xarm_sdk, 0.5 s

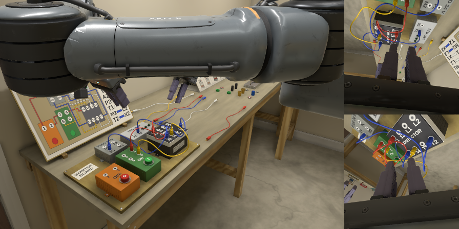R 467 -28 1022, 2 59 -81, -60 -64 -48, 22. L 509 186 1070, 1 -50 -86, 100 0 1, 18. Base. Camera -19 642 1353, 54 -72 -43, -80 -60 0
right.set_servo_cartesian([466.8, -27.9, 1021.7, -149.4, 19.9, -31.8])
right.set_gripper_position(203)
left.set_servo_cartesian([509.3, 186.3, 1069.8, 179.6, 30.2, 90.0])
left.set_gripper_position(159)
base.move(0.0, 0.0, 0.0)

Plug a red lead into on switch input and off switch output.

right.set_servo_cartesian([425.8, -94.6, 1001.9, -139.1, -9.1, 9.1])
left.set_servo_cartesian([487.6, 137.5, 1079.2, 180.0, 30.4, 90.3])
left.set_gripper_position(675)
base.move(0.1, 0.1, 0.0)
